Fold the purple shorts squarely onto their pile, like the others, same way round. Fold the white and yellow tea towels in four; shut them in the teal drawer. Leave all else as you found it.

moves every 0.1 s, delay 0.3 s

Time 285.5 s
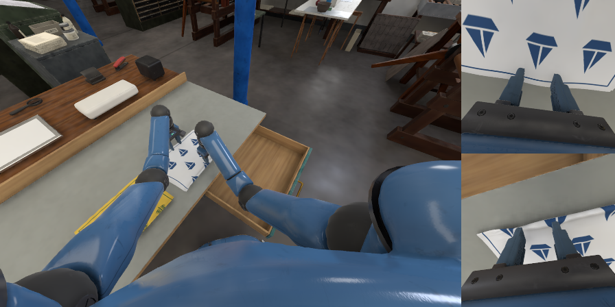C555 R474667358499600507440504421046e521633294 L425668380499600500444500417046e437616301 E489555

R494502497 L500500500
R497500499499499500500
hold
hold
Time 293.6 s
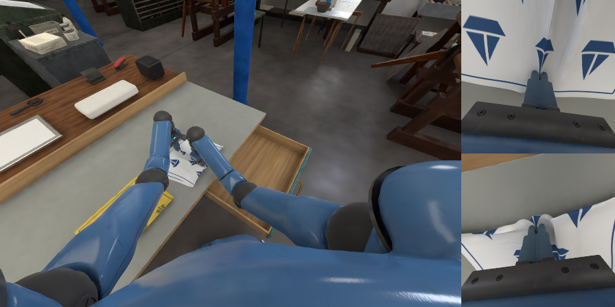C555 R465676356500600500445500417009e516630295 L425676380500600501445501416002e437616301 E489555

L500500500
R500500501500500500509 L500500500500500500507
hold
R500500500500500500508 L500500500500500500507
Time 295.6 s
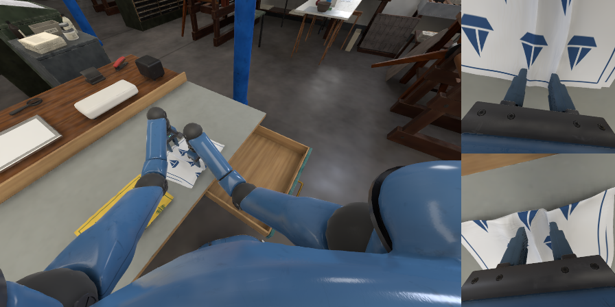C556 R463668352498600501445500417039e516630293 L423668376501600501445501417039e436620297 E489555

R491499486501500501500 L491500482501500500500
R492500487501500501500 L491500483
R493500487 L492500485500500499500
R493500487500500501500 L493500486
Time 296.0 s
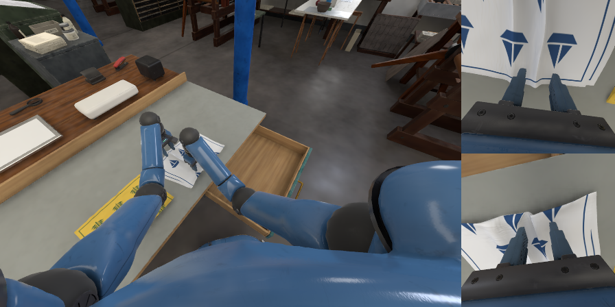C555 R460667347496600502445500417039e515632290 L419667369502600502445503417041e434626291 E489555

R494501488 L493501487
R494502489 L493502487
R494502490 L494502488
R494502489 L494503488
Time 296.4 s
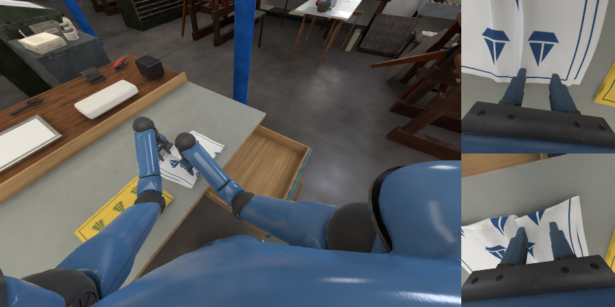C555 R456667340495600503445500417039e515634286 L415667361503600503445504417041e433630285 E489555

R494503489 L494504488
R494504489 L494504488
R495504491 L495503490
R497503493 L497502493
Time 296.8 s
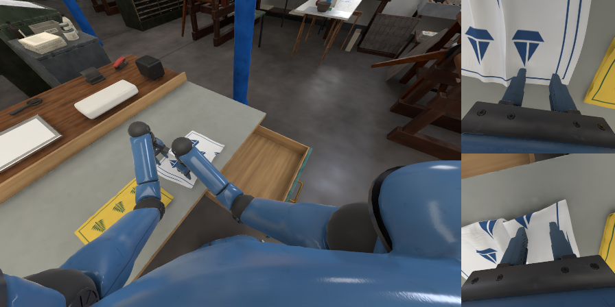C555 R454668335495600503445500417039e515635284 L412668356503600503445504417041e432633281 E489555

R498502495 L498502496
L499501497
hold
L500500500
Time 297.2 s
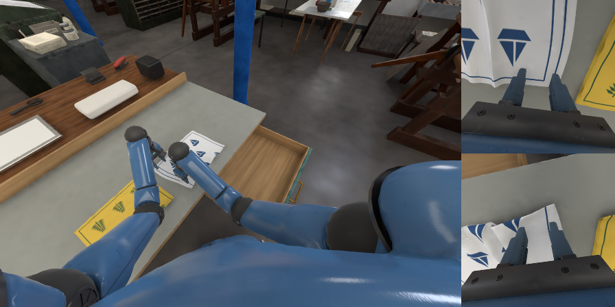C555 R452670332495600503445500417039e515635282 L410670352503600503445504417041e432635277 E489555

hold
hold
R501500499500499499500 L499500500500499501500
R502501499499497498500 L498501501500498501507
R502503499498495497500 L498502501499497501500
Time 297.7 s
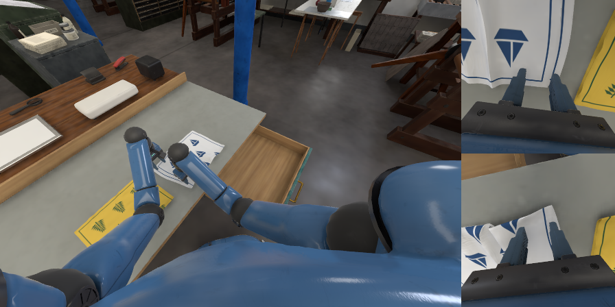C555 R451670331495600503445500417039e514636282 L409670351503600503445504417041e432636277 E489555

R503505499498495497500 L498504501499497501509
R502507499499496497500 L498506501500498501500
R501508500499497498500 L499507500500498501500
R500506500 L500506499
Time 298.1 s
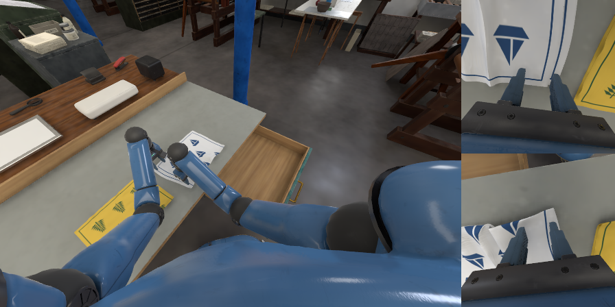C555 R452671330498600501449500414039e514635282 L408671351501600502448502415050e432635277 E489555

R501504500 L500505499
R501502499 L500502500
hold
R500500500
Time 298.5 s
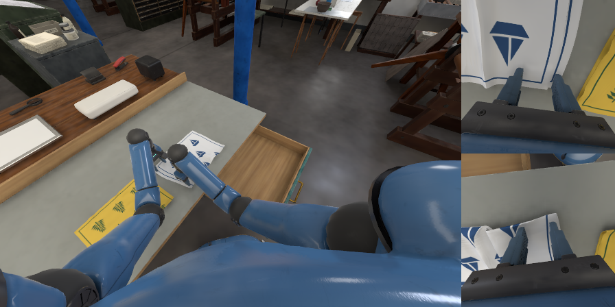C555 R452674330500600500452500412039e513635282 L408674351500600502449502414050e432636277 E489555

hold
R500500500 L500500500
R500501500 L500501500
R500502500 L500503500
R500503500 L500504500
R500504499 L500503500
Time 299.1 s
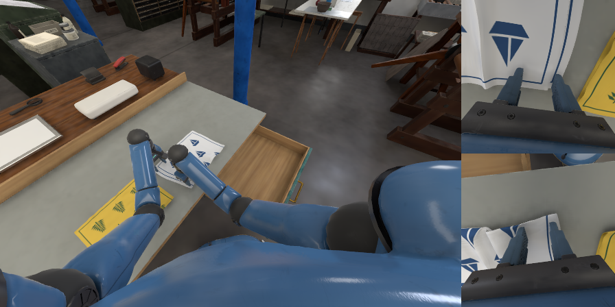C555 R453675330500600500452500412039e514635282 L408675351500600502449502414050e432636277 E489555

R500504499 L501503500
L500504500
L500504500
hold
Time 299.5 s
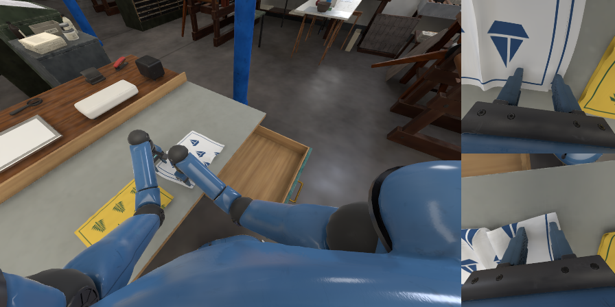C555 R452675330500600500452500412039e514635282 L408676351500600502449502414050e432636276 E489555

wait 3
R500503500
hold
R500503500500500499492 L500504500500500499490
hold
R500504500500500500491
hold
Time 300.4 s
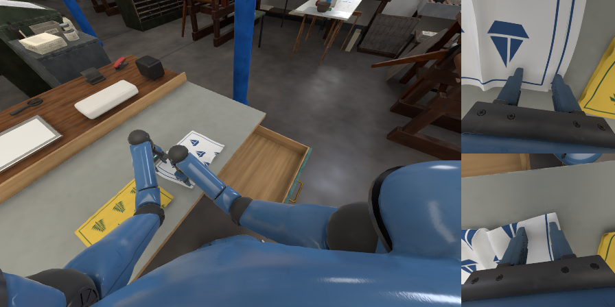C555 R452675330500600500452500412038e513635283 L408676352500600502449502414050e432636277 E489555

hold
R501503501
R501503501500500499492 L500504500500500500490
hold
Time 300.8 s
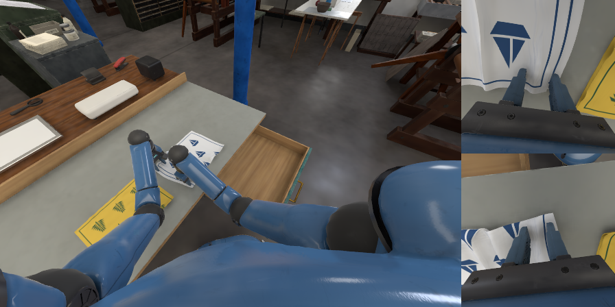C555 R452675330499600500452500412030e514635283 L408676352500600502449502414041e432636277 E489555

L500504499499500500497
hold
R500504501500500500492 L500504500500500500490
L500504500500500499490
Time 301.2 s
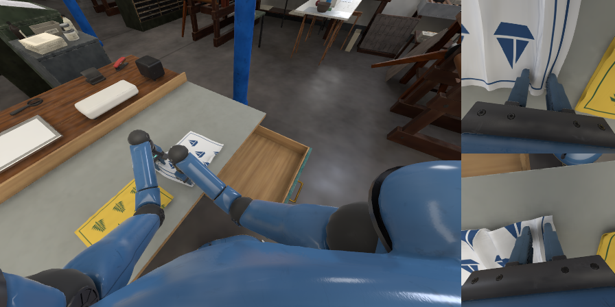C555 R452675330500600500452500412022e514635283 L408676352500600502449502414028e432636277 E489555

hold
L500504499499500500500
R501503500500500499493 L500504499499500500491
hold
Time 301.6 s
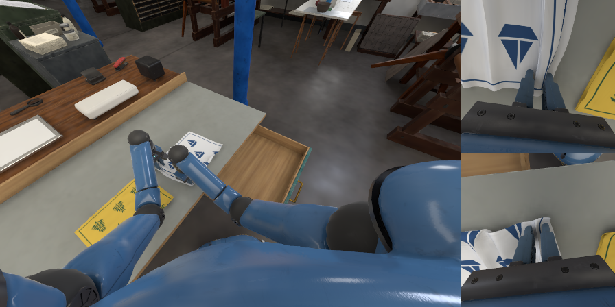C555 R452675331499600500452499412015e513635283 L408676352501600502449502414019e432636277 E489555

R501504501
hold
hold
hold
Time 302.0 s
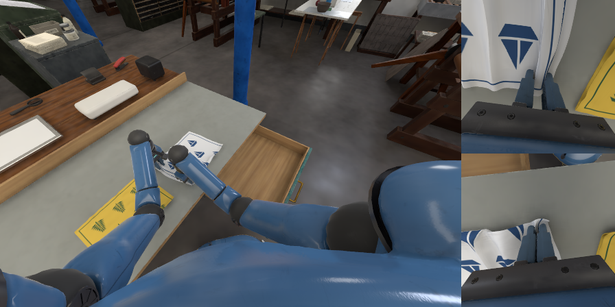C555 R452675330500600500452500412006e514635283 L408676352500600502449502414018e432636277 E489555

R501503501500500499495 L500505499499500500494
L500505499499500500494
L500504499
R500504500
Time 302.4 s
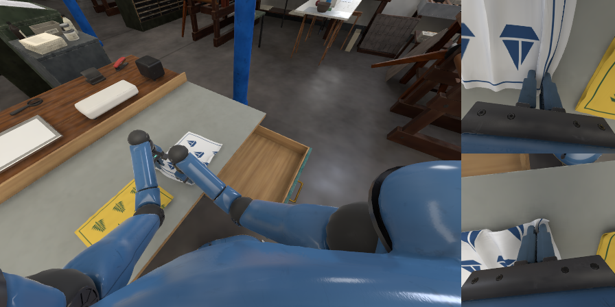C555 R452675330500600500452500412006e513635283 L408676352500600502449502414012e432636277 E489555

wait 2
R501503500
R501503500500500500500
L500505499
R500504500
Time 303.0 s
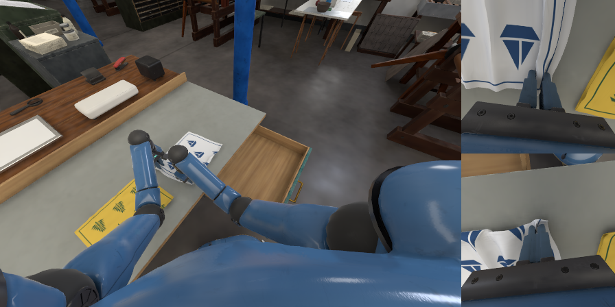C555 R452675330500600500452500412002e513635283 L408676352500600502449502414012e432636277 E489555

L500504499
hold
hold
R501503500 L500503499
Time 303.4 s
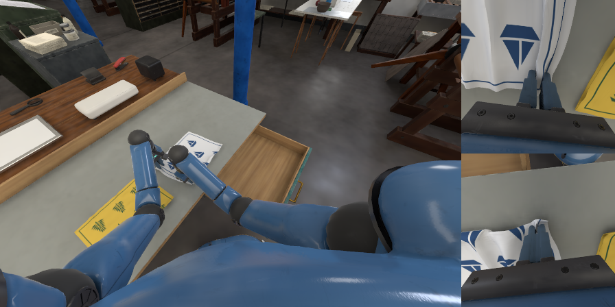C555 R452675330500600500452500412002e513635283 L408676352500600502449502414012e432636277 E489555

R501501501501500499500 L500501500500500499500
R501498501502500499500 L500498500501500499500
R500494501503500499500 L500494500502500498500
R501490501505500499500 L500489501502500498500
R501487501506500499500 L501486501503500498500
R502486502506500499500 L502485501504500497500
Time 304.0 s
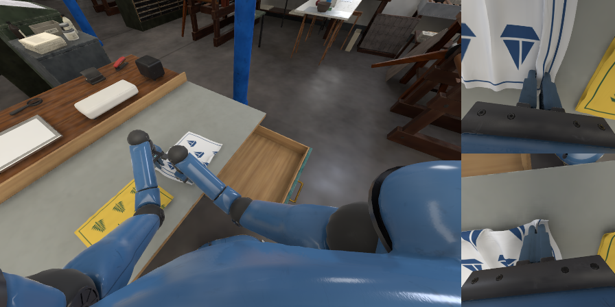C555 R453675330501600501452501412002e514635282 L408675351501600503449503414011e432636276 E489555

R502485503506500498500 L502485501504500497500
R503485504506500498500 L502485503505500497500
R503484505507500498500 L503485505506500496500
R504484506507499497500 L504484506506500496500
